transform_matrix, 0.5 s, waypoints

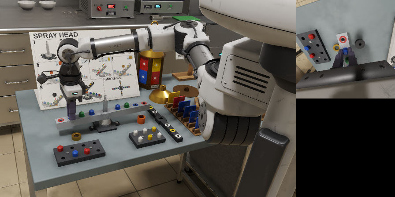R 758 21 72, 0 1 -100, 93 -37 0, 16. Base. Camera 45 507 590, 56 -69 -46, -75 -66 9
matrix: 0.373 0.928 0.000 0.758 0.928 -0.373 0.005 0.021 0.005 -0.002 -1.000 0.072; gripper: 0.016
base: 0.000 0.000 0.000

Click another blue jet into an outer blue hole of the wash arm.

matrix: 0.373 0.928 -0.005 0.758 0.928 -0.373 0.007 0.020 0.004 -0.007 -1.000 0.082; gripper: 0.000
